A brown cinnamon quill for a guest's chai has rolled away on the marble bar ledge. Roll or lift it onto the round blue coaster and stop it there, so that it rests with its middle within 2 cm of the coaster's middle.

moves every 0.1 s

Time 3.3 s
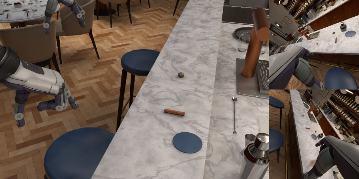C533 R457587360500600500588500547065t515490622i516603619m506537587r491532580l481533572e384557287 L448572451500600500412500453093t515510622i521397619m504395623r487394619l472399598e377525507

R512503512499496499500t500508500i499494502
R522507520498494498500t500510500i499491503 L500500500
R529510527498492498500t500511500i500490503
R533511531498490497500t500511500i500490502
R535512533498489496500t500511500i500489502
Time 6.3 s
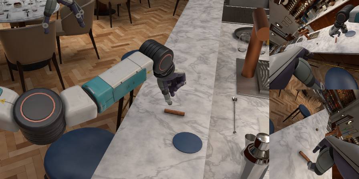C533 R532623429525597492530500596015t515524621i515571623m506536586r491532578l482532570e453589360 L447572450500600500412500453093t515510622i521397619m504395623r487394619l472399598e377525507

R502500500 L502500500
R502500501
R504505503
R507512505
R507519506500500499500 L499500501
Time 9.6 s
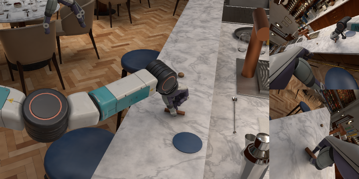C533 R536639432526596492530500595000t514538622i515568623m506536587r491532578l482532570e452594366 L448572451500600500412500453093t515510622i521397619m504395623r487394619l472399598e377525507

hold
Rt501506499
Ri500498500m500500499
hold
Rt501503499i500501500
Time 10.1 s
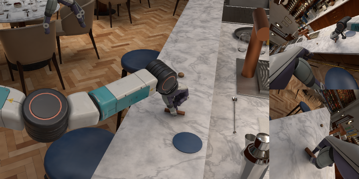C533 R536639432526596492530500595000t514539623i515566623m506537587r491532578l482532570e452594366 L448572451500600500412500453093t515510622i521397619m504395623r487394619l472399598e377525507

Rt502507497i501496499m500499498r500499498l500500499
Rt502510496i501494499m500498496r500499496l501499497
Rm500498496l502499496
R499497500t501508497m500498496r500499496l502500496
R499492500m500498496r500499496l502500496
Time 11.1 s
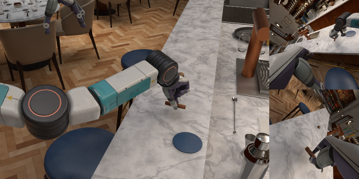C533 R536632432526596492530500595000t515540622i515566623m507535580r491530570l483531562e453591366 L448572451500600500412500453093t515510622i521397619m504395623r487394619l472399598e377525507

Rt500506498
R499499499
hold
hold
R501494492
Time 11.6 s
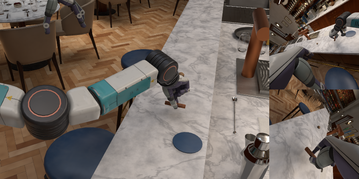C533 R536631431526596492530500596000t515540622i516566622m506534579r491530571l483531562e453591365 L448572451500600500412500453093t515510622i521397619m504395623r487394619l472399598e377525507

R502489483
R503486472
R504486463
R505490457 L499499499
R506496457
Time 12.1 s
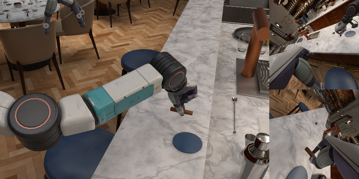C533 R539625412526596492530500595000t515540622i516566622m506534579r491530571l483531562e452589355 L448572450500600500412500453093t515510622i521397619m504395623r487394619l472399598e378525507

R506502460 L500500501
R505508464
R503513471
R502517479e497502490
R502518486e498502494
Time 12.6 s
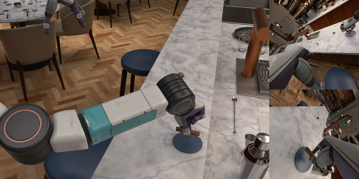C533 R541632396526596492530500595000t515540622i516566622m506534579r491530571l483531562e450590347 L448572451500600500412500453093t515510622i521397619m504395623r487394619l472399598e377525507

R501516493e498506499 L500499500
R499512498
R499508499
R500505500
R500504500
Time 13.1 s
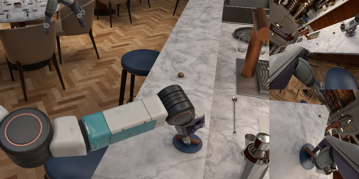C533 R542637395526596492530500595000t515540622i516566622m506534579r491530571l483531562e449592347 L448572451500600500412500453093t515510622i521397619m504395623r487394619l472399598e377525507

hold
hold
hold
Rt499505499i500496500m500500499r500500499
hold
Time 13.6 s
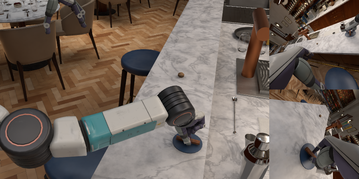C533 R542638395526596492530500595000t514540622i516566623m506534579r492530571l483531562e449593347 L448572451500600500412500453093t515510622i521397619m504395623r487394619l472399598e378525507

R499499500
L498499499
R499499500t500507497i500496499
L501500500
R500500500 L501500500
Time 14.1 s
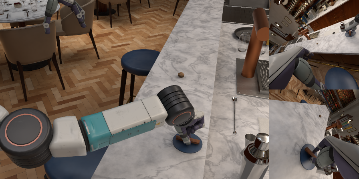C533 R542638395526596492530500595000t514540622i515566623m506535579r492530571l483531562e449593347 L448572451500600500412500453093t515510622i521397619m504395623r487394619l472399598e377525507

Rt500504499r500500499
R499500499t500501500i500499500m500499500
R499501500t500499500i500501500m500500501r500500499l500500499
Rm500500499r500500499l500500499
Rt500499500i500501500m500500499r499500500l500500501
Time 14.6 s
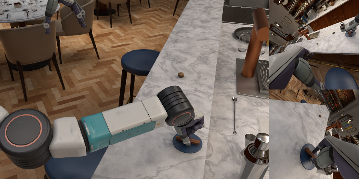C533 R541638395526596492530500595000t514538623i515567623m506535579r492530570l483531561e449593347 L448572450500600500412500453093t515510622i521397619m504395623r487394619l472399598e378525507

Ri500502500r500500501l500500501
Rt500497500i500503500
Rt501491499i500507500m500500502r500500502l500500502
R500498500t501483499i500509501m500501503r500501503
R499491500t501486499m500501503r500501503l500500502
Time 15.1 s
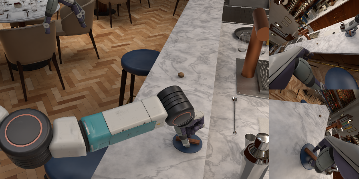C533 R541638395526596492530500595014t515527622i515575623m506535581r491530573l482531564e449593347 L448572450500600500412500453093t515510622i521397619m504395623r487394619l472399598e377525507

R498482500t500493500i499503500m500501503r500501503l500501502
R495472499i499499499m500501503r500501504l500501506
R491465499i500498500l500501506
R484462498i500498500m500500502
R478463497i500497500m500500502
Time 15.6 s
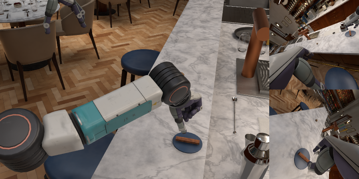C533 R536620395526596492530500595018t515523622i515575623m506536585r491532578l482532570e448588340 L448572451500600500412500453093t515510622i521397619m504395623r487394619l472399598e377525507

R474471496i500497500
R474480496m500500502
R478488497
R483492498i500499500
R490496499
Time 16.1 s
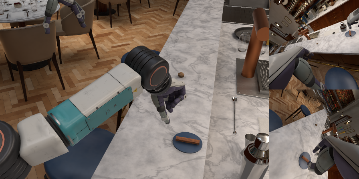C533 R524612393526596492530500595016t515523622i515572623m506536587r491532578l482532570e443585329 L448572450500600500412500453093t515510622i521397619m504395623r487394619l472399598e377525507

hold
hold
R500500500
hold
hold
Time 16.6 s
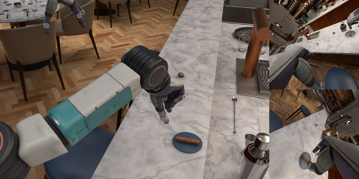C533 R524612393526596492530500595016t515523622i515571623m506536587r491532578l482532570e443585328 L448572450500600500412500453093t515510622i521397619m504395623r487394619l472399598e377525507

hold
hold
hold
hold
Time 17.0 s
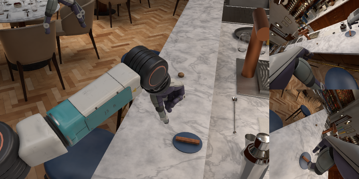C533 R524612393526596492530500595016t515523622i515571623m506536587r491532578l482532570e443585328 L448572450500600500412500453093t515510622i521397619m504395623r487394619l472399598e377525507

hold
hold
hold
hold
hold
hold
hold
hold
hold
hold
hold
hold
hold
hold
hold
hold
hold
hold
hold
R499499499
R500500501
hold
hold
hold
R500499500
R500499500
R499499499
Re499496497
hold
hold
R500500501
hold
hold
hold
hold
hold
R500499500 L500500500
R501500499 L501500500
hold
hold
L499499500
hold
hold
hold
L499500500
hold
hold
hold
hold
hold
hold
hold
hold
R499499500
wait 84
R499499500
R500500502
hold
hold
hold
R500499499
done
